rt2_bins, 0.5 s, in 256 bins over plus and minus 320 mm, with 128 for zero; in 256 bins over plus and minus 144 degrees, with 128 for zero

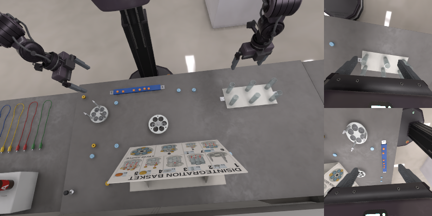R 389 -225 219, 1 42 -91, -100 9 3, 110. L 420 499 160, 0 0 -100, 0 100 0, 110. Base. Camera 840 102 790, -40 -2 -92, 14 99 -9

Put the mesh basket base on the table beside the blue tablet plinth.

0 123 142 115 119 124 155 0 128 128 128 128 128 128 0 128 128 128
